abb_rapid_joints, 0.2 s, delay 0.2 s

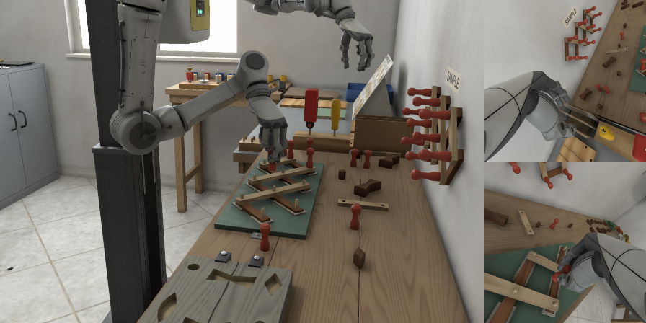R joints -12 5 -46 122 -48 -114 83, 338 -181 931, -2 -6 -100, 50 -86 5, 4, tips 17 41 134, 26 61 135, 7 61 135, -11 46 60. L joints 39 72 -47 128 64 -54 19, 561 249 1108, 0 0 -100, -71 71 0, 46, tips 13 -20 134, 26 -82 135, 6 -81 135, -11 -43 71. Torso joints 895. Camera 413 -1218 1275, -14 94 -33, 99 14 0
T_ROB_R: MoveAbsJ [-11.9,4.9,-45.8,122.3,-47.9,-114.3,82.8], vmax, fine, tool0;
T_ROB_R: g_MoveTo 4.2;
T_ROB_R: Set_thumb [17.0,41.0,133.7];
T_ROB_R: Set_index [25.6,61.3,135.1];
T_ROB_R: Set_middle [6.9,61.4,135.0];
T_ROB_R: Set_ring [-10.7,46.4,60.0];
T_ROB_L: MoveAbsJ [38.8,72.5,-47.0,128.2,64.4,-53.7,19.2], vmax, fine, tool0;
T_ROB_L: g_MoveTo 45.7;
T_ROB_L: Set_thumb [13.5,-19.6,134.0];
T_ROB_L: Set_index [25.6,-81.7,135.1];
T_ROB_L: Set_middle [6.4,-81.3,135.3];
T_ROB_L: Set_ring [-10.8,-43.5,71.3];
Set_torso [894.6];

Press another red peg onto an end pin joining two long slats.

T_ROB_R: MoveAbsJ [-19.8,2.5,-48.8,122.4,-54.2,-110.4,83.0], vmax, fine, tool0;
T_ROB_R: g_MoveTo 0.0;
T_ROB_R: Set_thumb [17.6,49.9,131.0];
T_ROB_R: Set_index [24.3,55.9,133.3];
T_ROB_R: Set_middle [6.6,57.5,133.4];
T_ROB_R: Set_ring [-10.7,45.6,60.6];
T_ROB_L: MoveAbsJ [39.0,72.3,-47.1,128.1,64.4,-53.7,19.2], vmax, fine, tool0;
T_ROB_L: g_MoveTo 45.5;
T_ROB_L: Set_thumb [13.4,-19.8,134.0];
T_ROB_L: Set_index [25.6,-81.9,135.2];
T_ROB_L: Set_middle [6.4,-81.1,135.2];
T_ROB_L: Set_ring [-10.8,-43.5,70.6];
